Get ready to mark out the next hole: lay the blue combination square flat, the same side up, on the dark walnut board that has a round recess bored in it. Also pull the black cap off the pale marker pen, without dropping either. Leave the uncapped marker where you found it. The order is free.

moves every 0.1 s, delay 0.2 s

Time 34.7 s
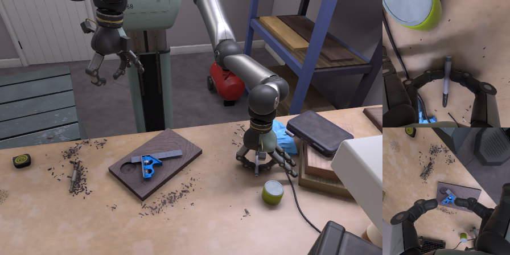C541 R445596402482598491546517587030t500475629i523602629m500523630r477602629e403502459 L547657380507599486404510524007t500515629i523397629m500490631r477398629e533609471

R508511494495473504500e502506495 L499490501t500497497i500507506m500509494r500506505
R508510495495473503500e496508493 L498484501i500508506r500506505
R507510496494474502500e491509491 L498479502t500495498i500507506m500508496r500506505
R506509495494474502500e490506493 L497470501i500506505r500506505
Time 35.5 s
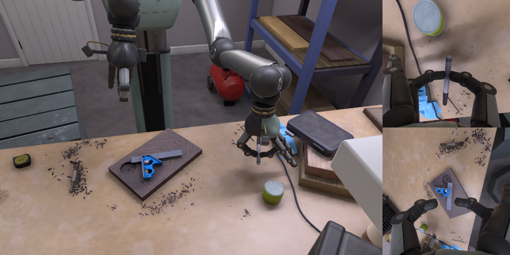C541 R453605396489593465466530589030t500475629i523602629m500523630r477602629e401507455 L546642379506599485403509522004t500514628i523410639m500492630r477409638e528606468

R507510494494473501500e486506494 L458484481496488509500t500495497r500505503
R506510494494473500500e479514489 L457486481495488510500
R506509494494474499500e473519487 L457486480495488510500m500509495r500501500
R506510494495473498500e467525486 L457486479495487510500r500501500
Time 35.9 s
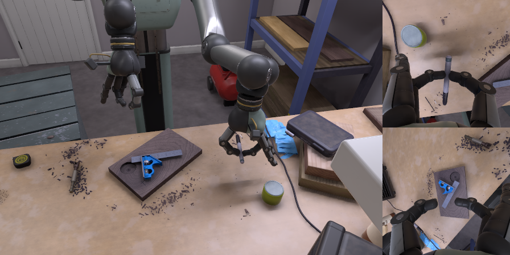C541 R457610392503589455433535566030t500475629i523602629m500523630r477602629e396509453 L529633371495598481400496505004t500513629i523417643m500492631r477414642e521600464

R507510493495473497500e463532485 L456486480496487510500r500502501
R507510492495473496500e464532488 L457486480496487510500r500504502
R506509492495473495500 L458486480495488509500
R507509493495473495500e473526494 L458487481495488510500
